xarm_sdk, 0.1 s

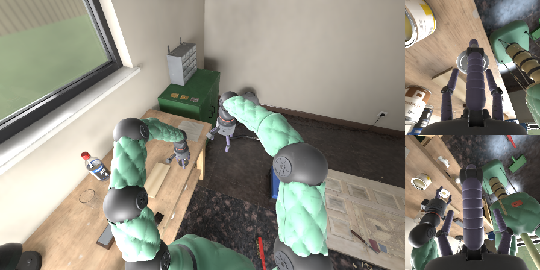R 562 99 320, 0 0 -100, 0 -100 0, 102. L 526 325 75, 1 0 -100, 0 -100 0, 69. Camera 51 29 924, 64 23 -74, 33 -94 0
right.set_servo_cartesian([562.0, 99.0, 320.5, 179.9, 0.1, 0.0])
right.set_gripper_position(850)
left.set_servo_cartesian([526.1, 324.7, 74.9, -179.9, -0.5, 0.1])
left.set_gripper_position(575)

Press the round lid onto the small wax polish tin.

right.set_servo_cartesian([562.5, 99.2, 320.1, 180.0, 0.1, 0.0])
left.set_servo_cartesian([566.0, 347.9, 112.0, -180.0, -0.3, 0.0])
left.set_gripper_position(467)
